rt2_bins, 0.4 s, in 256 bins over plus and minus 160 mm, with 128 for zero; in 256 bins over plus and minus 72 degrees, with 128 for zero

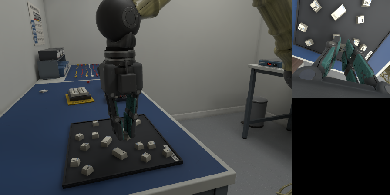R 718 106 935, 0 1 -100, -90 -43 -1, 15. Camera 652 521 1129, 3 -96 -28, -100 -3 -1

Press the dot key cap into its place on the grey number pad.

0 135 31 131 127 128 125 255
